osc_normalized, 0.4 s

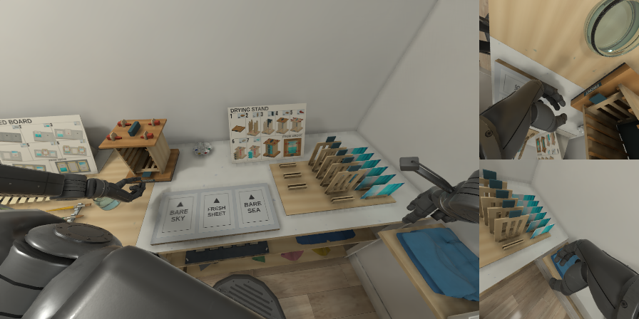R 416 -309 265, 0 0 -100, 83 -56 0, 34, tips 15 22 125, 23 71 125, 6 71 126, -10 40 66, -21 39 60. L 267 576 117, 95 4 -32, 29 34 89, 13, tips 15 -33 124, 24 -61 126, 6 -60 125, -10 -40 66, -22 -39 59. Base. Head 23 46. Camera 65 33 666, 64 27 -72, 39 -92 0

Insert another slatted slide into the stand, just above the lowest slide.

[-0.001, -0.002, 0.000, 0.000, 0.000, 0.000, 0.29, 0.000, 0.000, 0.000, 0.000, 0.000, 0.000, 0.000, 0.000, 0.000, 0.000, 0.000, 0.000, 0.000, 0.000, 0.000, 0.005, -0.046, 0.068, -0.132, 0.068, 0.062, 0.72, 0.000, 0.000, 0.000, 0.000, 0.000, 0.000, 0.000, 0.000, 0.000, 0.000, 0.000, 0.000, 0.000, 0.000, 0.000, 0.000, 0.000, 0.000, 0.000, 0.000]
